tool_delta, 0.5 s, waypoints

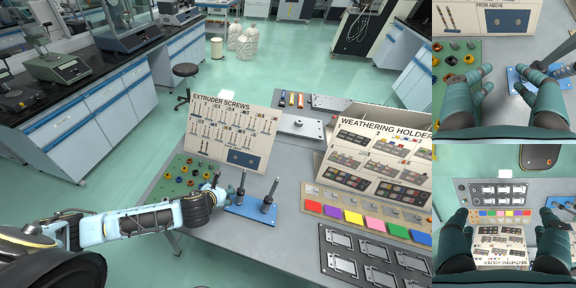R 502 254 73, 0 100 0, -95 0 32, 112, tips 19 -66 131, 19 66 131, -19 66 131, -19 -66 131. L 20 580 331, 33 69 65, 91 -4 -42, 36, tips 19 26 131, 19 -26 131, -19 -26 131, -19 26 131. Base. Head 19 46. Camera 686, 0 72 70, 100 0 0

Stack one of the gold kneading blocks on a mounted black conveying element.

R500500500 L541387592538487466501t500500500i500500500m500500500r500500500 B500500500
